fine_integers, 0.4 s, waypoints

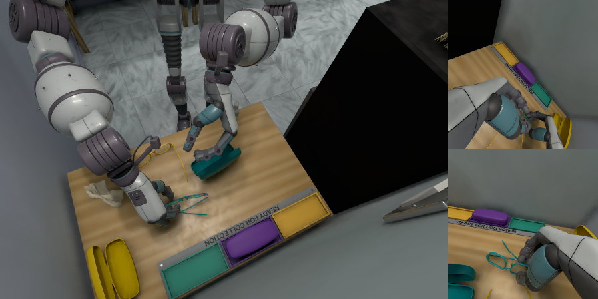R 736 -99 44, -19 32 -93, 98 14 -15, 18, tips 21 38 153, 34 77 154, 9 76 154. L 651 -15 206, 52 -73 -45, -42 -68 61, 14, tips 21 -41 153, 33 -76 154, 9 -75 154. Base. Camera 908 -6 743, -42 10 -90, 11 99 6
73576,-9858,4356,-18466,-20730,-1591,1811,2111,3794,15277,3353,7667,15434,886,7622,15422,65055,-1459,20564,21531,-2199,8733,1394,2137,-4084,15348,3329,-7553,15438,931,-7484,15435,0,0,0

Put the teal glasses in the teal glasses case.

73507,-9788,3456,-18481,-20726,-1594,702,2115,4188,15277,3354,7011,15437,934,6870,15424,65046,-1466,20562,21527,-2200,8733,1393,2159,-4113,15346,3327,-7561,15438,929,-7493,15432,-9,8,3
